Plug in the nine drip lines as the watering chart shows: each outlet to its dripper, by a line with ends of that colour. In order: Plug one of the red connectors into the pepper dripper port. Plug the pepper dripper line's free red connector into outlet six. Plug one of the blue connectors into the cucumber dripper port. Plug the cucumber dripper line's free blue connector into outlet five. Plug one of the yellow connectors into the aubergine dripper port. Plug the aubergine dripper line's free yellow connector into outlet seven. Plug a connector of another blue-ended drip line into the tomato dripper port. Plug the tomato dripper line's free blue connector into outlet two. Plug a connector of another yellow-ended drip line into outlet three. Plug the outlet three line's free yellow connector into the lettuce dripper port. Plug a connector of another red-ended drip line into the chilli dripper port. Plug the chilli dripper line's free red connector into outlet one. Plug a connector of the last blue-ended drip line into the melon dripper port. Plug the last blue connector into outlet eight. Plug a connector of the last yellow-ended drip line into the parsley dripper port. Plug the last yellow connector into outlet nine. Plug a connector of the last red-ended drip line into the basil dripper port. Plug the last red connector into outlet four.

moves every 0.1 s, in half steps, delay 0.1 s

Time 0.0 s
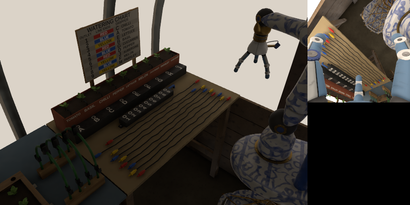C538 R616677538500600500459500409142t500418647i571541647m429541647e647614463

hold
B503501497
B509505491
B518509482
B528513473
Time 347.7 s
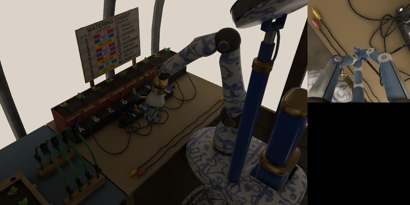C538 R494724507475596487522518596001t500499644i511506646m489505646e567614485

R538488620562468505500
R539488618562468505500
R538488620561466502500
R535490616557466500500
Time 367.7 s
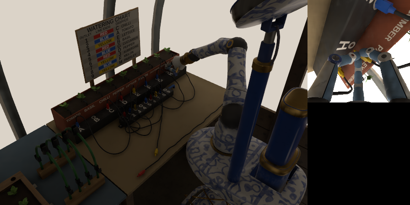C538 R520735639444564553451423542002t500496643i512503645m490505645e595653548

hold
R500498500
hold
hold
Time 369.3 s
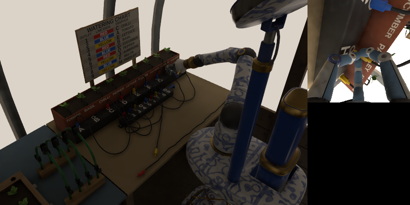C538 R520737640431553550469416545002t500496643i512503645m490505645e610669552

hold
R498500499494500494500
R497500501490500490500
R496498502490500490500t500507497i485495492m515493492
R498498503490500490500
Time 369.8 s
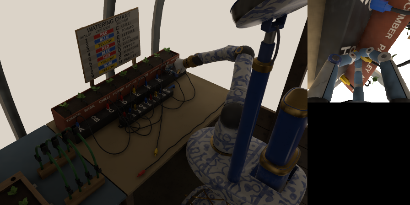C538 R520738640433557548466419548002t500496643i512503645m490505645e606665552

R499500502m515493491
R498502499498500496500t500507496i484494491m515492491
R500504500
R500506500
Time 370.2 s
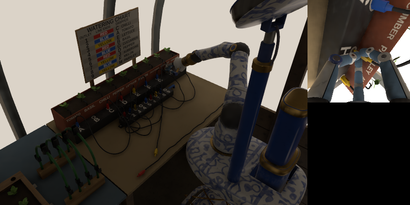C538 R520738640436562545462423552002t500497644i512503645m490505646e600661552

R500506500
R500506500
Rt500507496i482493490m516491490
Rt500509495i480492489m518490488
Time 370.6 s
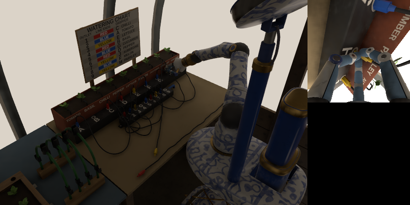C538 R520739640436563545462424552002t500497643i512503646m490505646e600662552

Rt500510494i479491487m520489487
Rm520489486
Rt500510494i478491486
R500502500496500495500
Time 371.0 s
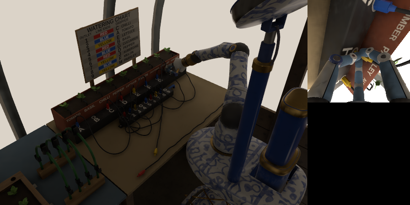C538 R520739640436563545462424552001t500498643i512503646m490506646e600662552

R500502500492500491500
R500500500490500490500t500508496i481493489m517490489
R500500500490500490500t500506497i483494491m515490491
R501500498489502487500t500505497i484495491m514491491
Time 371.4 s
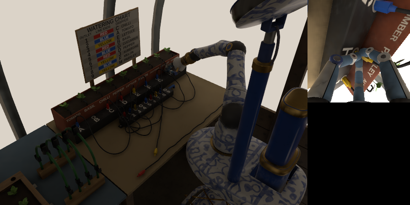C538 R520739640440568542458428555001t500498643i512503646m491506646e595659552

R501500498489502487500t500506496i482493490m516489490
R500502500490500490500t500508495i480492488m518488488
R502502501490500490500t500507496i482493489m516489489
Rt500508495i480492488m518488488
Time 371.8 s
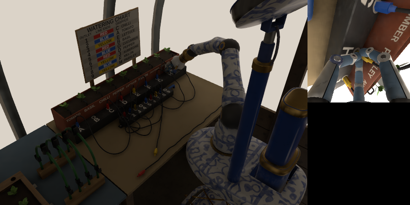C538 R520739639446576537452436561001t500499643i512503646m491506646e587656551

R500502500498500496500t500509494i478491486m520487486
hold
hold
R503504499
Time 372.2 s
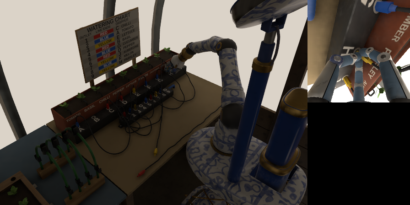C538 R520739639448578534450440562001t500499643i512503646m490506646e584656551

R504504498
hold
R504506498
hold
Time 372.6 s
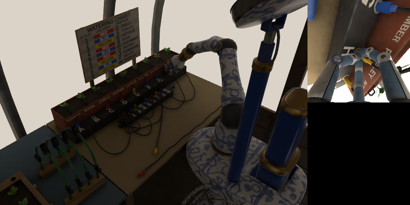C538 R520739639448578535451440562001t500499643i512503646m490506646e585656551

R501508498
R501512498
R501514498
hold
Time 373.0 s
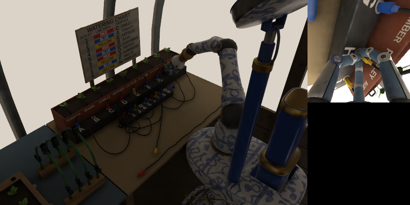C538 R521740639448578535451439562000t500500643i512503646m490506646e585656551

hold
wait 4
R501508498
hold
R501510498
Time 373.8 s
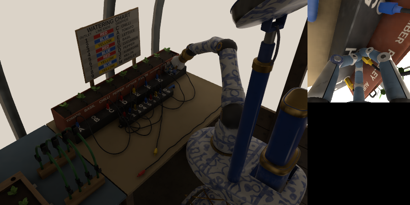C538 R521741639448578535451439562000t500500642i512503646m490507646e585657551

hold
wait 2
R500504500m520487486
R500498500t500502498i484494490m514491490
R501492498500498496500t500491502i495501497m503497497
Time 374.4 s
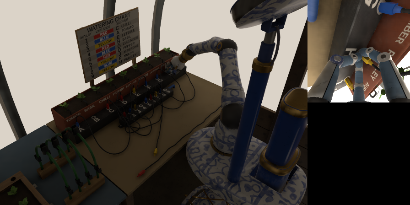C538 R521741639448578535451439562000t500500642i512503646m491506646e585657551

R501482498502498492500t500484504i503505500m495502500
R500464500503498486500t500485504i504506501m494504501
R497454501504496481500i504507501m494505501
R492470502505496480500i503506501m497503501
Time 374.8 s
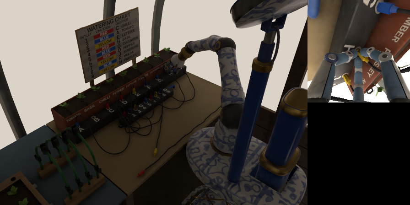C538 R521737639452581535446442561013t500486646i514506646m487507646e582653549

R490490506504498484500i501503500m499501500
R494498503501498489500
hold
R500500500500500500500
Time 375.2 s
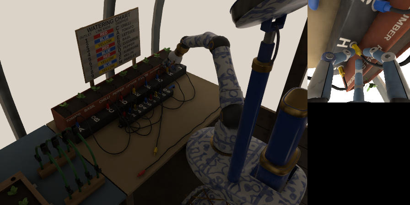C538 R520733640461585536438447558021t500482647i516510646m484509646e575651548

hold
hold
Ri495496500m507496499
Ri490494495m510494495
Ri490494495m510494495
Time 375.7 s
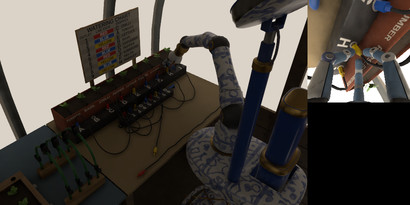C538 R519733640461585536438447558019t500482647i515510646m485509646e575651548

Ri490494494m510494494
Ri490495494m510495494
hold
hold
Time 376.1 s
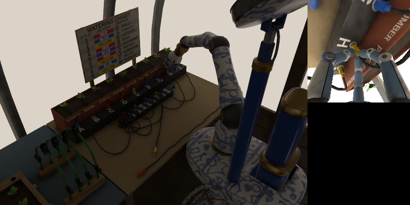C538 R519733640461585536438447558009t500482647i510504644m492503643e574651548

Ri490498495m509498495
hold
hold
R497512501
